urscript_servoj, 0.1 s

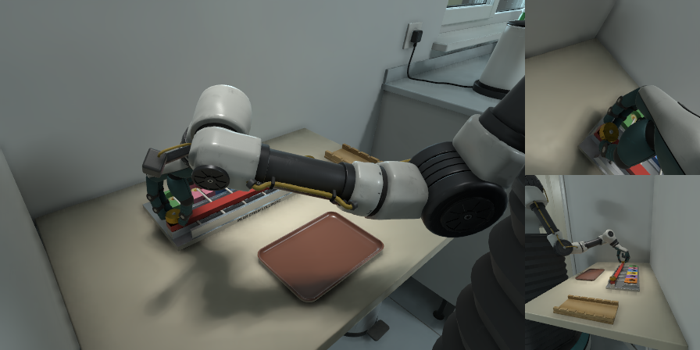R joints 13 9 91 -13 -74 37, 504 -342 56, 1 1 -100, 81 -59 0, 24, tips 14 26 124, 24 64 125, 7 66 125, -10 41 60, -21 41 54. Torso joints 426. Base. Camera 373 119 425, -4 -85 -53, -100 3 2
servoj([0.2257, 0.1505, 1.5948, -0.2239, -1.2844, 0.6496])
rq_move(192)
set_thumb([0.014, 0.026, 0.124])
set_index([0.024, 0.064, 0.125])
set_middle([0.007, 0.066, 0.125])
set_ring([-0.010, 0.041, 0.060])
set_little([-0.021, 0.041, 0.054])
set_torso([0.426])
set_base([0.000, 0.000, 0.0000])

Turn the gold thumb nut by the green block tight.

servoj([0.3499, 0.0421, 1.3949, -0.5486, -1.4720, 1.1443])
rq_move(232)
set_thumb([0.016, 0.031, 0.123])
set_index([0.023, 0.060, 0.124])
set_middle([0.007, 0.062, 0.124])
set_base([0.000, 0.000, -0.0002])
